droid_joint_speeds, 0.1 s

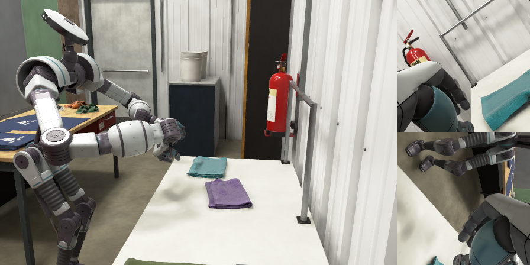R joints 70 51 -50 92 -66 84 26, 692 -192 936, 39 68 -62, -92 30 -24, 25, tips 22 36 153, 30 81 154, 6 81 155. L joints 56 57 -65 132 -17 -70 82, 645 177 928, 56 0 -83, -83 0 -56, 22, tips 21 -37 153, 30 -79 155, 6 -80 154. Torso joints 487. Base. Camera 1025 -1786 1502, -13 96 -26, 99 13 0

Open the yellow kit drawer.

[0.01, -0.02, -0.01, -0.02, -0.01, 0.01, 0.00, 0.79, 0.000, 0.000, 0.000, 0.000, 0.000, 0.000, 0.000, 0.000, 0.000, 0.00, 0.00, 0.00, -0.02, 0.01, 0.02, 0.01, 0.81, 0.000, 0.000, 0.000, 0.000, 0.000, 0.000, 0.000, 0.000, 0.000, 0.000, -0.030, -0.015, -0.01]
